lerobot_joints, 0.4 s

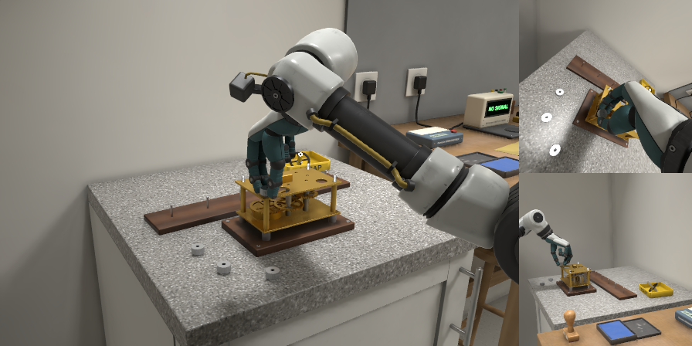R joints 19 1 101 -18 -88 29, 509 -289 975, 0 1 -100, 83 -55 -1, 12, tips 15 33 125, 24 61 125, 6 60 125, -9 41 58, -21 40 53. Torso joints 440. Base. Camera 200 306 1227, 45 -83 -32, -88 -48 0
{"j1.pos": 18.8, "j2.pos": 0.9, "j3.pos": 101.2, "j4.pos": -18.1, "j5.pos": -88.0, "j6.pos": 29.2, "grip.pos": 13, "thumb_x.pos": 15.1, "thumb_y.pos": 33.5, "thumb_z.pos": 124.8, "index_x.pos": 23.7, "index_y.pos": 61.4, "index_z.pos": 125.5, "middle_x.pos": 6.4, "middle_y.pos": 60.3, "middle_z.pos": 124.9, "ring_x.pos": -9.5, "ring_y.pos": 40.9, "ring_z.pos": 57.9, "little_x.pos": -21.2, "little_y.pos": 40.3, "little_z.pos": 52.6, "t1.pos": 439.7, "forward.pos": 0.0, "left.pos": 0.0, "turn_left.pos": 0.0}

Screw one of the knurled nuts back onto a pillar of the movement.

{"j1.pos": 30.0, "j2.pos": -6.2, "j3.pos": 79.6, "j4.pos": -43.5, "j5.pos": -103.0, "j6.pos": 74.5, "grip.pos": 0, "thumb_x.pos": 16.6, "thumb_y.pos": 45.8, "thumb_z.pos": 121.3, "index_x.pos": 22.8, "index_y.pos": 55.3, "index_z.pos": 123.4, "middle_x.pos": 6.3, "middle_y.pos": 56.0, "middle_z.pos": 123.1, "ring_x.pos": -10.5, "ring_y.pos": 41.9, "ring_z.pos": 55.9, "little_x.pos": -21.0, "little_y.pos": 40.5, "little_z.pos": 52.4, "t1.pos": 439.7, "forward.pos": -0.2, "left.pos": 0.0, "turn_left.pos": 0.0}
